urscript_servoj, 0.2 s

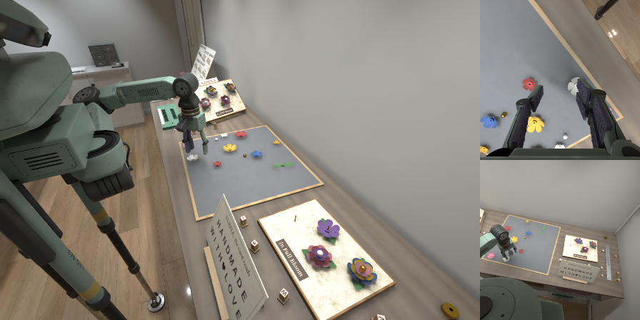R joints -102 102 68 130 66 98 102, 505 182 942, 0 -1 -100, -71 70 -1, 59. Torso joints 617. Base. Camera 397 -567 1406, 29 76 -58, 92 -38 -4
servoj([-1.7715, 1.7849, 1.1928, 2.2752, 1.1574, 1.7026, 1.7747])
rq_move(129)
set_torso([0.617])
set_base([0.000, 0.000, 0.0000])

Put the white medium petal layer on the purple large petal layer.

servoj([-1.8621, 1.7411, 1.2222, 2.2765, 1.2109, 1.7173, 1.8766])
set_base([0.000, 0.000, 0.0001])
